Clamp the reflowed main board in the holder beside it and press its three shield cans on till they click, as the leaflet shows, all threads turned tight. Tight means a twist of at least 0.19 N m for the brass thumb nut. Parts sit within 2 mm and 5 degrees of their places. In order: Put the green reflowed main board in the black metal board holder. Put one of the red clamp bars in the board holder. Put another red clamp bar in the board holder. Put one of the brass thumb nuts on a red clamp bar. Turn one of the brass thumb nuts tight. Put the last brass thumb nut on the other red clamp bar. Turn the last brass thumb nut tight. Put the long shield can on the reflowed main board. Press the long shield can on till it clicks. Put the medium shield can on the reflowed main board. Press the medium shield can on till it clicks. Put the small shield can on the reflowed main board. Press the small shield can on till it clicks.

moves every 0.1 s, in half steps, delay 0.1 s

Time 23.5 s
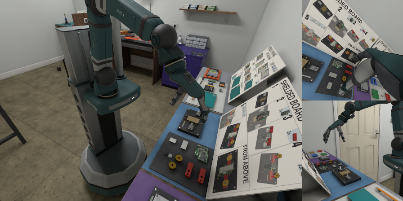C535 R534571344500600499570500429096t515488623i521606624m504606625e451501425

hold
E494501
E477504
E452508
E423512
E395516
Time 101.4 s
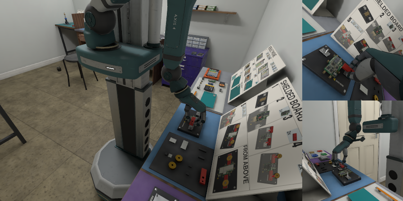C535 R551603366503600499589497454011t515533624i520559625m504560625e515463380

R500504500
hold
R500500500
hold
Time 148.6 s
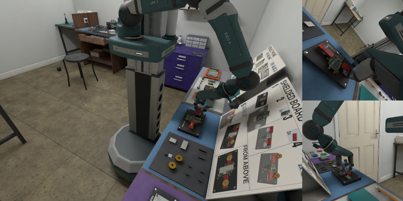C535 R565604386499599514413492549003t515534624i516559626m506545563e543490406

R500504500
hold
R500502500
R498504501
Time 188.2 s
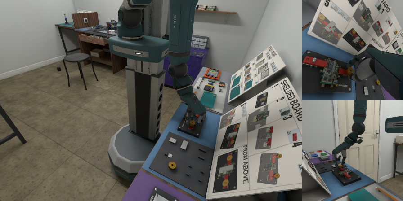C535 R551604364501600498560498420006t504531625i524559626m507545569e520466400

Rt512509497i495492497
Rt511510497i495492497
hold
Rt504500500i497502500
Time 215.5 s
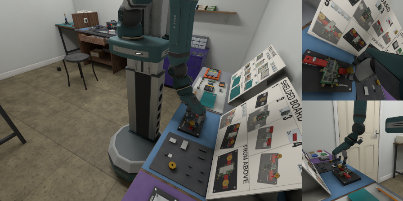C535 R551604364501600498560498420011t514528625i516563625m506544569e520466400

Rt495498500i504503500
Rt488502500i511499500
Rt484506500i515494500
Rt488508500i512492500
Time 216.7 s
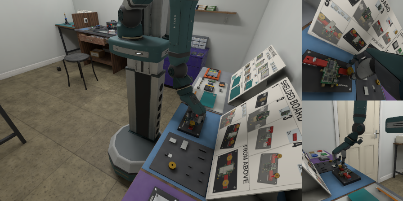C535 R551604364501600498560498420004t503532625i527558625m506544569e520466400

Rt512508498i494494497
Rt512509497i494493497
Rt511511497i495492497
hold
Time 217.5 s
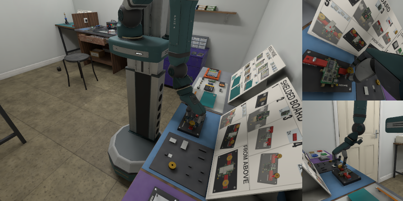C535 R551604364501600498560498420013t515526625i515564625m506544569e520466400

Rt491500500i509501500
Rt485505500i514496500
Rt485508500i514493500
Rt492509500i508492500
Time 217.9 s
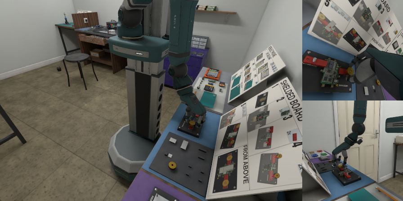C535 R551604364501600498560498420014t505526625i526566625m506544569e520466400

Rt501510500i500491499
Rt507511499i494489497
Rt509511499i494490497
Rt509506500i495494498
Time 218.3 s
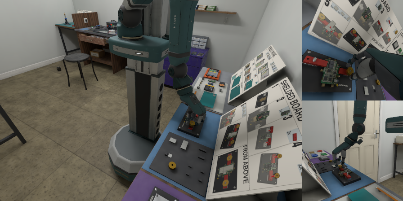C535 R551604364501600498560498420001t501534625i529557625m506544569e520466400

Rt510506500
Rt511506499i495495498
Rt512507498i494495497
Rt512507498i493494497
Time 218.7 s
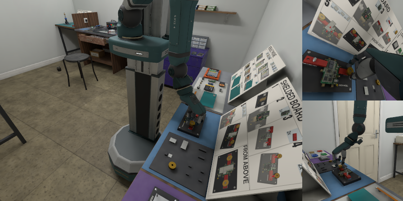C535 R551604364501600498560498420004t503532625i526558625m506544569e520466400

Rt512508497i493494497
Rt511510497i494492497
Rt510511497i497492497
Rt508512497
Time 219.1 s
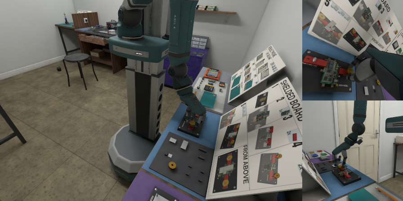C535 R551605364501600498560498420010t512528625i516562625m506544569e520466400

Rt504499499i499504500
Rt503496499i499506500
Rt501496500i500505500
R500500500t494498500i506503500
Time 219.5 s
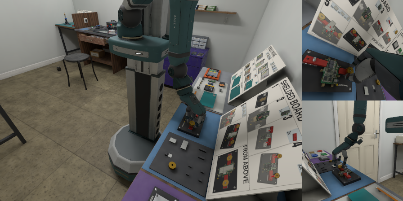C535 R551604364501600498560498420015t516525624i515566625m506544569e520466400

Rt486503500i512498500
Rt484507500i515494500
Rt488508500i510492500
Rt498509500i503491499
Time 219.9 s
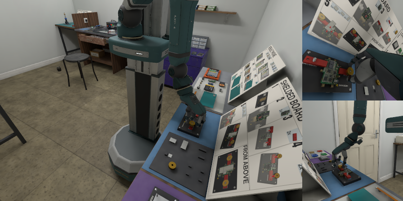C535 R551605364501600498560498420011t502528625i529564625m506544569e520466400

Rt505511499i496490498
Rt509511499i494489497
Rt510507500i495493498
hold
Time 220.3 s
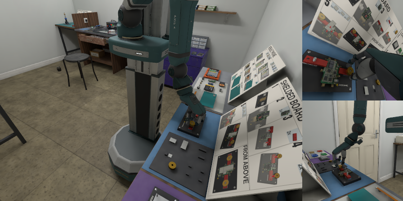C535 R551605364501600498560498420001t501534625i528556624m506544569e520466400

Rt511506499i495495498
Rt511507498i494495497
Rt512507498i493495497
Rt512508497i493494497
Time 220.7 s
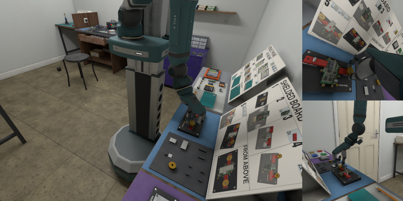C535 R551605364501600498560498420006t505531625i524559625m506544569e520466400

Rt511510497i494493497
Rt510511497i496492497
Rt509512497
Rt504500500i498502501
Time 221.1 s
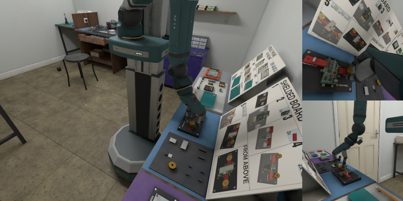C535 R551605364501600498560498420010t513528625i516562625m506544569e520466400

Rt503497500i499505501
Rt502496499i499506500
Rt497497499i503504499
Rt489501500i510500500
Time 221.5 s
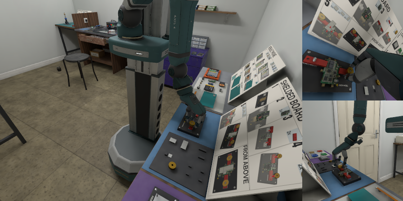C535 R551605364501600498560498420016t516525625i515567625m506544569e520466400

Rt484505500i514495500
Rt486508500i513493500
Rt494509500i506492499
Rt503510500i499491499
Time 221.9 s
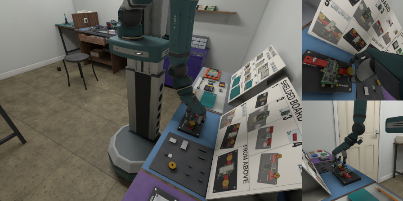C535 R551605364501600498560498420009t500529625i530562625m506544569e520466400

Rt508511499i494489497
Rt510508500i494492498
hold
Rt510506499i496494498
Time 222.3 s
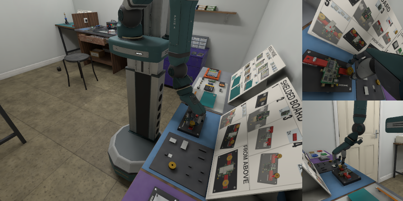C535 R551605364501600498560498420002t502534625i528557625m506544569e520466400

Rt510507498i495494497
Rt511507498i494495497
Rt512508498i493494497
Rt512509497i494493497
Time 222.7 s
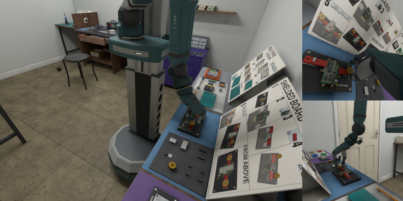C535 R551605364501600498560498420007t506530625i523560625m506544569e520466400

Rt512510497i495492497
hold
Rt505500499i497502500
Rt504498499i499504500
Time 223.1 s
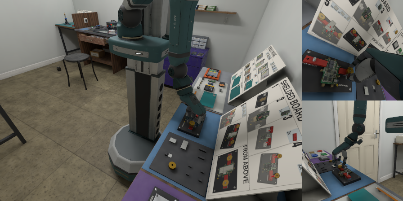C535 R551605364501600498560498420010t514528625i516562625m506544569e520466400

Rt503496500i499506500
Rt499497500i501504500
Rt492499500i507502500
Rt485504500i513497500
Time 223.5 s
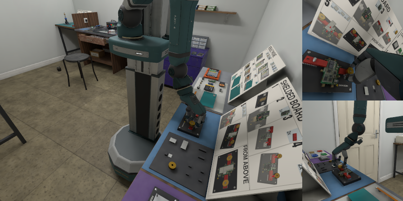C535 R551605364501600498560498420017t516524625i516567625m506544569e520466400

Rt484507500i514493500
Rt490509500i509492500
Rt499510500i501491499
Rt507511499i496490498
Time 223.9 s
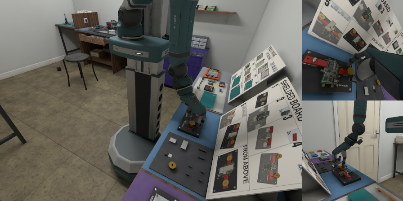C535 R551605364501600498560498420009t499529625i530562625m506544569e520466400

Rt509511499i494490497
Rt510506500i496494498
Rt510506500i495494498
Rt511506499i495495498
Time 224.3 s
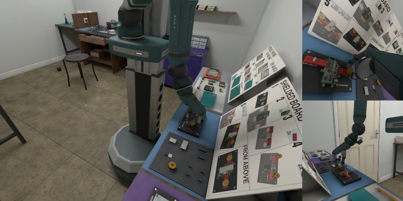C535 R551605364501600498560498420002t502534625i528557625m506544569e520466400

Rt511506498i494495497
Rt512507498i494494497
Rt512508497i494494497
Rt511510497i494493497
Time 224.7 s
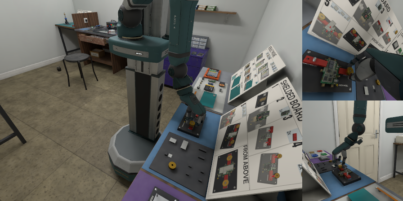C535 R551605364501600498560498420008t507530625i522560625m506544569e520466400

Rt511511497
hold
Rt504499500i498503501
Rt503496500i499506501
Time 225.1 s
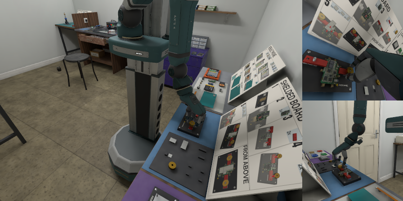C535 R551605364501600498560498420010t514528625i516562625m506544569e520466400

Rt501496500i499506500
Rt495498500i504503500
Rt488502500i511499500
Rt484506500i515494500
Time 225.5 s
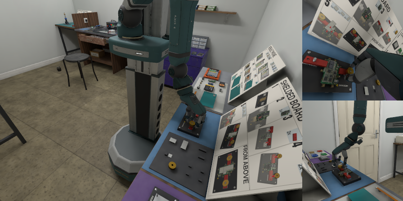C535 R551605364501600498560498420017t513524625i517568625m506544569e520466400

Rt488508499i512492499
Rt496509499i505492499
Rt504510499i497490498
Rt508511499i494489497
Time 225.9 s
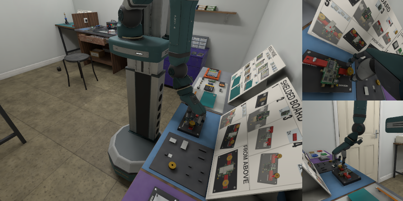C535 R551605364501600498560498420006t500531625i531560625m506544569e520466400

R500500500t510507500i495493498
hold
Rt510506499i495495498
Rt510507499i494495498
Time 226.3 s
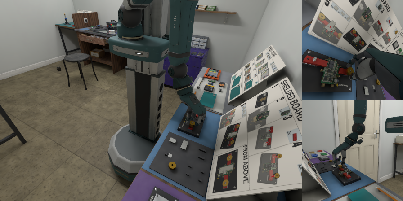C535 R551605364501600498560498420003t503533625i527557625m506544569e520466400

Rt511507498i493495497
Rt512508498i494494497
Rt512509497i495493497
Rt511511497i496492497
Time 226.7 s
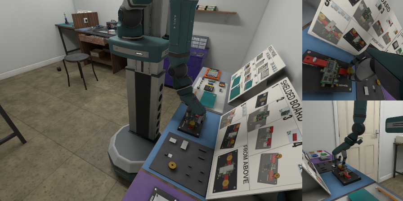C535 R551605364501600498560498420009t509529625i520561625m506544569e520466400

hold
Rt504500499i497502500
Rt503497499i498505500
Rt503496499i499506500
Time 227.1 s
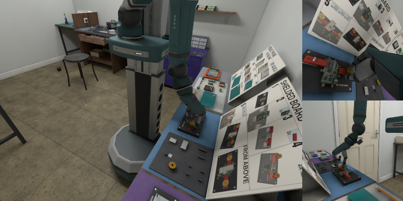C535 R551605364501600498560498420012t514527625i516563625m506544569e520466400

Rt498497500i502504500
Rt491500500i509501500
Rt485505500i514496500
Rt485508500i514493500
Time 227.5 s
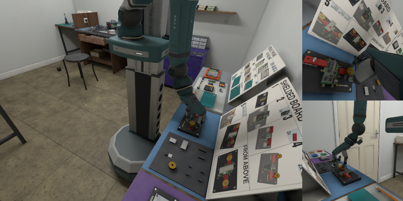C535 R551605364501600498560498420017t511524624i521568625m506544569e520466400

Rt492509500i507492500
Rt501510500i500491499
Rt507511500i494489498
Rt509510499i494490497
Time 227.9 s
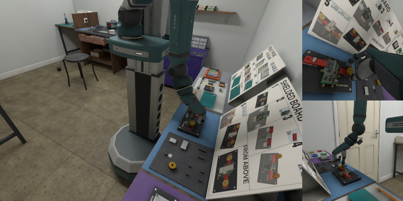C535 R551605364501600498560498420004t500533625i530559625m506544569e520466400

Rt509506500i495494498
Rt510506499
Rt511506499i495495497
Rt512506498i494495497
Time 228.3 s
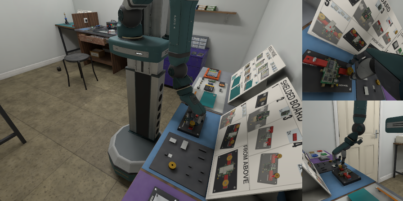C535 R551605364501600498560498420003t502533625i527558625m506544569e520466400

Rt512507498i493494497
Rt512508497i494493497
Rt511510497i495492497
Rt510511497
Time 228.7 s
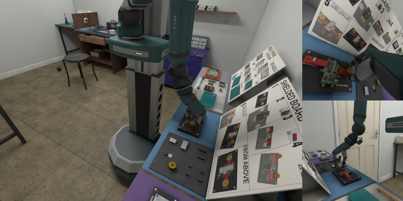C535 R551605364501600498560498420009t510529625i519561625m506544569e520466400

hold
Rt504499500i498504500
Rt503496500i499506500
Rt501496500
